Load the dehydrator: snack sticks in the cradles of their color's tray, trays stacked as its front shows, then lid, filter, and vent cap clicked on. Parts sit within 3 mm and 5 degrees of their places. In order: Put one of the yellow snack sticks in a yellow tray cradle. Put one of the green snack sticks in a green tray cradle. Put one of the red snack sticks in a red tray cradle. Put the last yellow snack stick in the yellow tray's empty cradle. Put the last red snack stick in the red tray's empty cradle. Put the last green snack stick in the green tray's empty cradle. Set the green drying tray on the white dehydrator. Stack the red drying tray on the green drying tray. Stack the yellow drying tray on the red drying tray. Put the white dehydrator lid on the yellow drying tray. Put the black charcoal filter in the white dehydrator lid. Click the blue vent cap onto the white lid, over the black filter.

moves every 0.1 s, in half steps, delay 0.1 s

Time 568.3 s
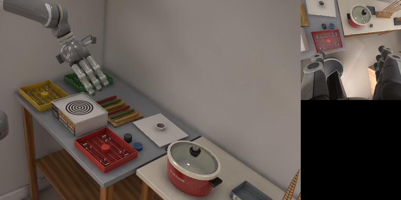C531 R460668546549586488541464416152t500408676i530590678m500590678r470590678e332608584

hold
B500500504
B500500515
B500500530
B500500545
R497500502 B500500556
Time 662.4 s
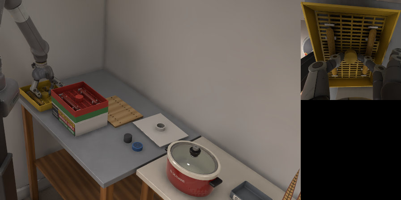C531 R378766684504600504574495567034t500469675i530618662m500527678r470621661e343611646

R500498500t500526491i500494505m500463483r500491507
R500488500i500493505r500492506
R500474500r500492505
R499460498i500496503r500494504
R502450499i500495503m500462483r500495503
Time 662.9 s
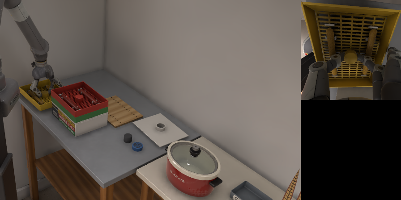C531 R378764684504600504574495567033t500470675i530610669m500526677r470610669e342609645

R500452500i500496502r500494504
R500462500i500498501r500495503
R500480500i500496503m500463483
Ri500494504
Ri500496503
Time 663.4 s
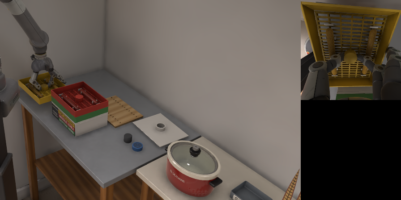C531 R378754684504600504574495567033t500470675i530608670m500526677r470607671e339603639

Ri500499500r500495503
R502494499
R500482500
R500466500
R502448499
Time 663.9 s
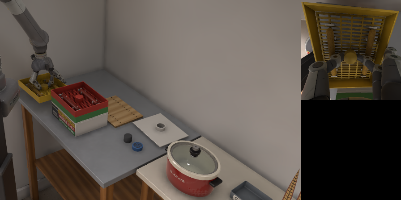C531 R378752684504600504574495567033t500470676i530608670m500526678r470607671e339602638

R502434496
R507418493501500502500e488458449
R513408491
R521412482
R532422472
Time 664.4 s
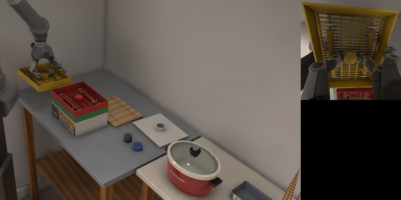C531 R380731682503600505574494567033t500470676i530608670m500526678r470607671e337589623

R545434463500502500500
R556446454
R568460443
R576472438
R581484434497502500500
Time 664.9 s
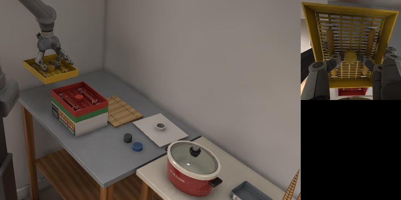C531 R393717671503600505574494567033t500470676i530608670m500525678r470607671e343582611

R581492431
R581500431
R581508431500502500500
R580512432
R577516436
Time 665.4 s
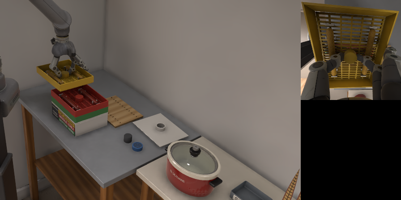C531 R416716652503600505575495566033t500470676i530608670m500525678r470607671e354580607

R568518443499502498500
R556518452
R543520464
R530520476
R513522488e512514521
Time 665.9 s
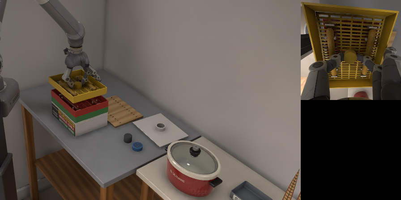C531 R433721638503600504576495565033t500470676i530608670m500525678r470607671e365582611

R502522496
R497514500
R500504500
R502498499
hold
